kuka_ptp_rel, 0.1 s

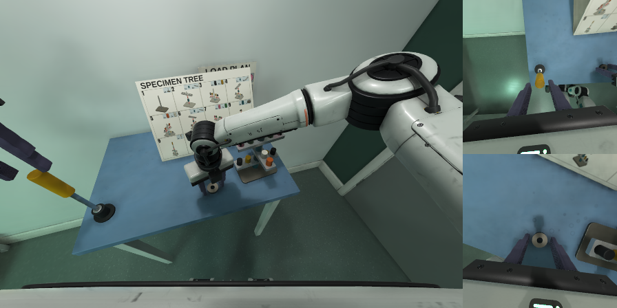R joints 96 -1 -114 90 -88 63 59, 410 65 814, 8 4 -100, 50 -86 0, 56. L joints 149 85 -123 117 -73 111 55, 323 409 1055, 0 0 -100, 35 -93 0, 46. Torso joints 343. Base. Head 0 50. Camera 147 0 1307, 65 0 -76, 0 -100 0

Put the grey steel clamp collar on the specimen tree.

R: GRIP(28.7)
